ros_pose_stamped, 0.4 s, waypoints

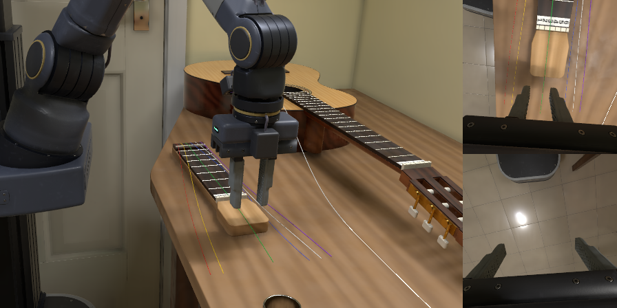R 442 57 1006, 0 0 -100, 0 100 0, 110. L 380 484 830, 0 -1 -100, -18 98 -1, 31. Camera 1082 314 1174, -91 18 -36, 17 98 6
right_pose: {position: {x: 0.4420, y: 0.0573, z: 1.0058}, orientation: {x: 0.000, y: -1.000, z: 0.001, w: 0.001}}
right_gripper: {position: 0.1100}
left_pose: {position: {x: 0.3801, y: 0.4836, z: 0.8304}, orientation: {x: 0.088, y: -0.996, z: 0.003, w: 0.001}}
left_gripper: {position: 0.0305}

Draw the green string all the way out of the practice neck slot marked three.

right_pose: {position: {x: 0.4420, y: 0.0573, z: 1.0058}, orientation: {x: 0.000, y: -1.000, z: 0.000, w: 0.001}}
left_pose: {position: {x: 0.3809, y: 0.4845, z: 0.8247}, orientation: {x: 0.094, y: -0.996, z: -0.001, w: 0.001}}
